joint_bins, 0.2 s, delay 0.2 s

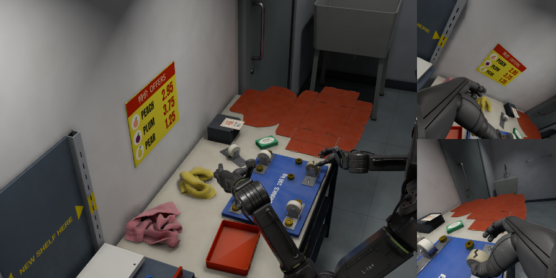R joints -21 36 -9 124 -30 -73 142, 426 -371 104, 80 0 -60, 1 -100 1, 48, tips 12 9 105, 20 70 106, 5 70 105, -8 34 56, -18 33 50. L joints 36 29 -10 107 69 -66 73, 575 125 384, 6 -97 -22, -97 -11 22, 81, tips 13 10 103, 18 -89 104, 3 -89 105, -11 -90 102, -24 -88 86. Torso joints 791. Base. Camera 162 1170 1249, 36 -75 -56, -91 -41 -4

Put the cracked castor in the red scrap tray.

128 128 128 128 128 128 128 154 128 128 128 128 128 128 128 128 128 128 128 128 128 128 128 128 128 128 128 128 128 128 255 128 128 128 128 128 128 128 128 128 128 128 128 128 128 128 128 128 128 128
